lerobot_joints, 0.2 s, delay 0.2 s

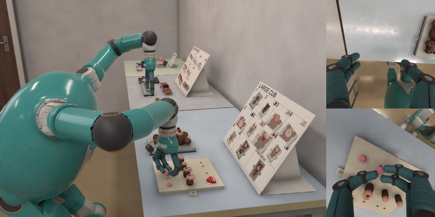R joints 112 85 -78 126 97 -82 -59, 430 -231 31, 1 0 -100, -58 82 0, 6, tips 0 -14 129, 12 13 131, -12 6 130. L joints 134 100 -75 124 -61 101 -28, 386 293 194, 0 0 -100, 9 -100 0, 94, tips 0 56 146, 12 -55 147, -12 -55 147. Torso joints 347. Base. Camera 371 -1196 596, 4 95 -32, 100 -5 -2
{"right_j1.pos": 111.8, "right_j2.pos": 85.0, "right_j3.pos": -78.0, "right_j4.pos": 126.3, "right_j5.pos": 96.8, "right_j6.pos": -81.9, "right_j7.pos": -58.6, "right_grip.pos": 5, "right_thumb_x.pos": 0.0, "right_thumb_y.pos": -13.9, "right_thumb_z.pos": 129.1, "right_index_x.pos": 11.5, "right_index_y.pos": 12.9, "right_index_z.pos": 131.1, "right_middle_x.pos": -11.5, "right_middle_y.pos": 6.4, "right_middle_z.pos": 129.8, "left_j1.pos": 134.1, "left_j2.pos": 100.2, "left_j3.pos": -75.0, "left_j4.pos": 124.0, "left_j5.pos": -61.5, "left_j6.pos": 101.1, "left_j7.pos": -28.3, "left_grip.pos": 75, "left_thumb_x.pos": 0.0, "left_thumb_y.pos": 56.0, "left_thumb_z.pos": 145.5, "left_index_x.pos": 11.5, "left_index_y.pos": -55.1, "left_index_z.pos": 147.0, "left_middle_x.pos": -11.5, "left_middle_y.pos": -55.1, "left_middle_z.pos": 147.1, "t1.pos": 346.8, "forward.pos": 0.0, "left.pos": 0.0, "turn_left.pos": 0.0}

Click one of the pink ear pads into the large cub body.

{"right_j1.pos": 119.3, "right_j2.pos": 78.6, "right_j3.pos": -75.1, "right_j4.pos": 121.8, "right_j5.pos": 103.4, "right_j6.pos": -88.6, "right_j7.pos": -55.1, "right_grip.pos": 0, "right_thumb_x.pos": 0.0, "right_thumb_y.pos": -11.9, "right_thumb_z.pos": 127.8, "right_index_x.pos": 11.5, "right_index_y.pos": 8.7, "right_index_z.pos": 129.7, "right_middle_x.pos": -11.5, "right_middle_y.pos": 6.4, "right_middle_z.pos": 129.7, "left_j1.pos": 134.1, "left_j2.pos": 100.2, "left_j3.pos": -75.0, "left_j4.pos": 123.9, "left_j5.pos": -61.5, "left_j6.pos": 101.2, "left_j7.pos": -28.4, "left_grip.pos": 75, "left_thumb_x.pos": 0.0, "left_thumb_y.pos": 56.8, "left_thumb_z.pos": 145.5, "left_index_x.pos": 11.5, "left_index_y.pos": -55.5, "left_index_z.pos": 146.9, "left_middle_x.pos": -11.5, "left_middle_y.pos": -55.0, "left_middle_z.pos": 146.8, "t1.pos": 346.6, "forward.pos": 0.2, "left.pos": 0.1, "turn_left.pos": 0.0}
